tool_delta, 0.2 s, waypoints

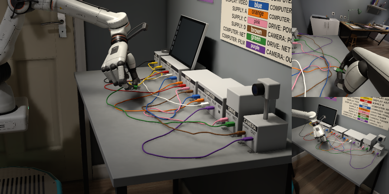R -52 456 1501, 37 91 -16, -39 0 -92, 1, tips 26 51 154, 26 82 156, 9 65 88, -14 62 79, -31 59 72. Base. Camera 1327, 0 31 95, 100 1 0

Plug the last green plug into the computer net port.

R500500500499501500499t501517492i504484491m500500500r500500500l500500499 B500500500
